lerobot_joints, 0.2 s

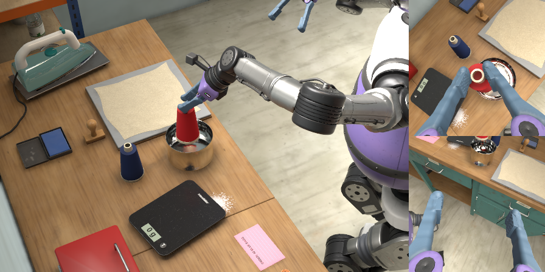R joints 46 36 -22 132 -99 86 11, 404 -96 242, 30 75 -59, 89 -44 -11, 100. L joints -35 132 36 112 -103 51 72, 573 320 236, 67 9 -74, 14 -99 0, 20. Torso joints 161. Camera 39 1546 1471, 26 -65 -71, -94 -33 -4
{"right_j1.pos": 46.3, "right_j2.pos": 35.6, "right_j3.pos": -22.1, "right_j4.pos": 132.4, "right_j5.pos": -99.4, "right_j6.pos": 85.7, "right_j7.pos": 10.9, "right_grip.pos": 100, "left_j1.pos": -34.8, "left_j2.pos": 132.1, "left_j3.pos": 35.9, "left_j4.pos": 112.1, "left_j5.pos": -102.7, "left_j6.pos": 50.6, "left_j7.pos": 71.8, "left_grip.pos": 20, "t1.pos": 160.7}

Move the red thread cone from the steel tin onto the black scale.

{"right_j1.pos": 46.2, "right_j2.pos": 35.6, "right_j3.pos": -22.0, "right_j4.pos": 132.4, "right_j5.pos": -99.3, "right_j6.pos": 85.7, "right_j7.pos": 10.9, "right_grip.pos": 100, "left_j1.pos": -29.7, "left_j2.pos": 127.3, "left_j3.pos": 32.6, "left_j4.pos": 112.4, "left_j5.pos": -102.1, "left_j6.pos": 54.3, "left_j7.pos": 70.1, "left_grip.pos": 0, "t1.pos": 160.7}
